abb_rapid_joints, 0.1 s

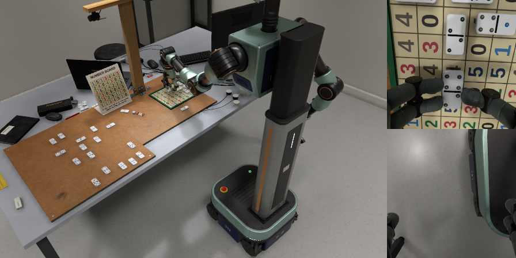R joints -46 10 78 14 -31 -89, 3 -310 447, 0 0 -100, 9 100 0, 126, tips 0 -75 146, 12 74 147, -12 74 147. L joints 40 -10 63 -8 -103 9, 608 150 788, 0 0 -100, -100 -8 0, 18, tips 0 19 130, 12 -16 131, -12 -16 131. Torso joints 656. Base. Camera -733 1007 1793, 61 -46 -64, -62 -78 -3
T_ROB_R: MoveAbsJ [-46.3,10.0,77.6,13.6,-31.4,-89.4], vmax, fine, tool0;
T_ROB_R: g_MoveTo 126.1;
T_ROB_R: Set_thumb [0.0,-74.9,145.6];
T_ROB_R: Set_index [11.5,73.6,146.7];
T_ROB_R: Set_middle [-11.5,73.6,146.7];
T_ROB_L: MoveAbsJ [39.5,-10.3,63.2,-8.2,-102.9,9.3], vmax, fine, tool0;
T_ROB_L: g_MoveTo 17.6;
T_ROB_L: Set_thumb [0.0,18.6,129.5];
T_ROB_L: Set_index [11.5,-16.1,130.8];
T_ROB_L: Set_middle [-11.5,-16.1,130.8];
Set_torso [655.6];
Set_base [0.0,0.0,0.0];

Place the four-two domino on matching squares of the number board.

T_ROB_L: MoveAbsJ [39.4,-10.1,63.5,-8.1,-103.0,9.2], vmax, fine, tool0;
T_ROB_L: g_MoveTo 2.8;
T_ROB_L: Set_thumb [0.0,14.8,127.6];
T_ROB_L: Set_index [11.5,-13.4,129.6];
T_ROB_L: Set_middle [-11.5,-13.4,129.6];
Set_base [0.0,-0.1,0.0];
